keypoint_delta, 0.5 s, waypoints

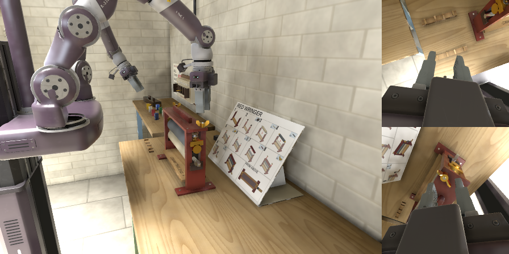R 40 185 793, 2 100 0, -46 1 -89, 34. L -274 193 1278, 54 84 -8, -15 0 -99, 34. Base. Camera 499, 0 30 95, 100 1 0

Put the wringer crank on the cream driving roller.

R503501500499501500499501500 L503500500499501500499501500 B540488394
